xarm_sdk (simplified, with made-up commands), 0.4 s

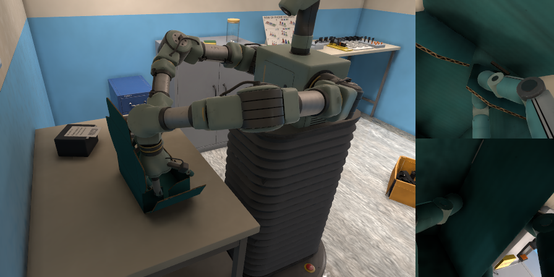R 555 -104 41, 13 -53 -84, 9 -83 54, 41, tips 0 -34 147, 15 15 148, -27 15 146. L 563 120 47, -9 -1 -100, 30 95 -4, 66, tips 0 1 144, 95 -53 130, -8 -10 142. Base. Camera 725 757 602, -38 -78 -50, -91 42 3
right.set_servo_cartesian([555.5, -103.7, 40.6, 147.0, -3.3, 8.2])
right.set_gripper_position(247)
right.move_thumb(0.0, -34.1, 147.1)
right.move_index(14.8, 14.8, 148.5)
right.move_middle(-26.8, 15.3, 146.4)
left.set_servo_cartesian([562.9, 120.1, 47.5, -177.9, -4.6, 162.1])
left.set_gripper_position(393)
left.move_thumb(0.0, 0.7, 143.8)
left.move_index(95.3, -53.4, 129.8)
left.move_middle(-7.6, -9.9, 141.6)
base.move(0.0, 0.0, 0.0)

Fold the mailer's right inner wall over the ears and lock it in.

right.set_servo_cartesian([553.2, -100.7, 43.1, 157.0, -2.6, 8.3])
right.set_gripper_position(144)
right.move_thumb(0.0, -34.4, 147.3)
right.move_index(7.9, 4.3, 146.5)
right.move_middle(-26.8, 15.3, 147.4)
left.set_servo_cartesian([562.6, 120.3, 46.0, -177.8, -5.0, 162.1])
left.set_gripper_position(397)
left.move_thumb(0.0, -12.8, 134.6)
left.move_index(91.7, -51.5, 133.2)
left.move_middle(4.2, 2.7, 132.7)
base.move(0.0, 0.1, 0.0)
